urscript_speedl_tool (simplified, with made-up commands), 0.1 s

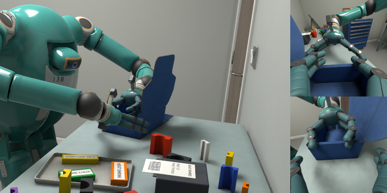R -51 337 1147, 35 42 84, 92 1 -39, 126, tips 0 -94 133, 12 93 135, -12 92 135. L -60 307 1173, -38 25 -89, -90 11 41, 64, tips 0 40 145, 12 -40 146, -12 -41 147. Base. Camera 393, 2 21 98, 100 -9 0

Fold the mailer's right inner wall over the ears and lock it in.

right: speedl(in_tool([0.011, 0.003, 0.025, 0.00, 0.00, 0.00]), a=5)
right: rq_move(0)
right: set_thumb([0.000, -0.014, -0.010])
right: set_index([0.000, 0.014, -0.011])
right: set_middle([0.000, 0.009, -0.009])
left: speedl(in_tool([0.000, 0.000, 0.000, 0.00, 0.00, 0.00]), a=5)
left: rq_move(126)
left: set_thumb([0.000, 0.000, 0.000])
left: set_index([0.000, 0.000, 0.000])
left: set_middle([0.000, 0.000, 0.000])
set_base([0.000, 0.000, 0.00])
